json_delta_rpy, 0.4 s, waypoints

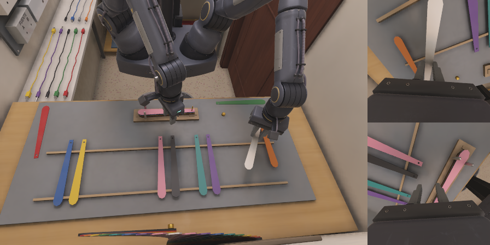R 448 -9 921, 0 0 -100, -88 -47 0, 35. L 536 305 921, 1 0 -100, -46 -89 -1, 19. Base. Camera 857 -36 1552, -52 10 -85, 8 99 7

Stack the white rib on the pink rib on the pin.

{"right": {"position": {"x": 59.9, "y": -15.5, "z": 0.5}, "rotation": {"roll": 0.1, "pitch": 0.0, "yaw": 25.9}}, "left": {"position": {"x": -52.0, "y": -103.4, "z": 0.3}, "rotation": {"roll": -0.2, "pitch": 0.3, "yaw": -21.7}, "grip": 0.12}, "base": {"forward": 0.0, "left": 0.2, "turn_left": 0.0}}
